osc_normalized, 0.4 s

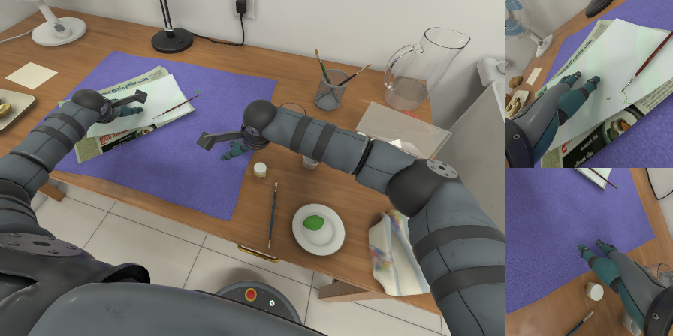R 407 130 774, -25 -22 -94, 74 58 -33, 48, tips 69 88 87, 35 146 93, 7 156 97, -23 148 93, -49 124 82. L 443 544 737, -3 2 -100, -73 -68 1, 49, tips 69 -88 87, 34 -147 92, 7 -157 95, -23 -148 93, -49 -124 82. Camera 119 26 1280, 50 17 -85, 32 -95 0

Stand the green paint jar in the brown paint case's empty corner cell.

[-0.014, -0.063, 0.004, 0.008, -0.003, -0.043, 0.03, 0.000, 0.000, 0.000, 0.000, 0.000, 0.000, -0.007, 0.005, -0.003, 0.000, 0.000, 0.000, 0.000, 0.000, 0.000, 0.007, -0.120, -0.001, 0.002, 0.003, -0.004, -0.01, 0.000, 0.000, 0.000, 0.000, 0.000, 0.000, -0.004, 0.001, 0.012, 0.000, 0.000, 0.000, 0.000, 0.000, 0.000]
